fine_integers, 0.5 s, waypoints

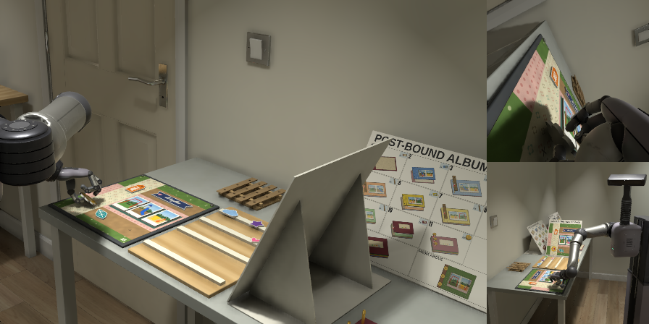R 522 40 825, 8 -43 -90, 75 -56 34, 11, tips 14 23 91, 14 56 92, 5 36 62, -9 33 56. Base. Camera -723 -888 1509, 87 35 -35, 38 -92 3
52219,3980,82481,24458,11461,-1559,1089,1405,2258,9089,1440,5570,9167,522,3643,6232,-857,3343,5569,0,0,0

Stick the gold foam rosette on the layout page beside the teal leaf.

51993,4164,81921,25429,12055,-2312,1097,1405,2258,8989,1373,5560,9202,520,3652,6253,-856,3343,5580,2,14,2
